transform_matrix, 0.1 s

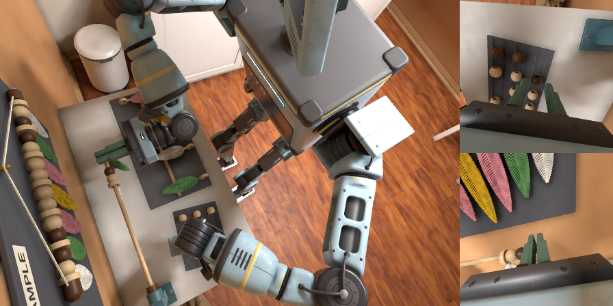R 579 -33 233, 99 -8 -11, -8 -100 -1, 5. L 481 243 52, -1 1 -100, 96 -27 -1, 36. Base. Camera 549 265 919, -34 -22 -92, -84 51 19
right matrix: 0.107 -0.083 0.991 0.579 -0.015 -0.997 -0.082 -0.033 0.994 -0.006 -0.108 0.233; gripper: 0.005
left matrix: 0.265 0.964 -0.006 0.481 0.964 -0.265 0.007 0.243 0.005 -0.008 -1.000 0.052; gripper: 0.036
base: 0.000 0.000 0.000

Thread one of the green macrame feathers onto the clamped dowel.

right matrix: 0.107 -0.083 0.991 0.580 -0.015 -0.997 -0.082 -0.031 0.994 -0.006 -0.108 0.233; gripper: 0.000
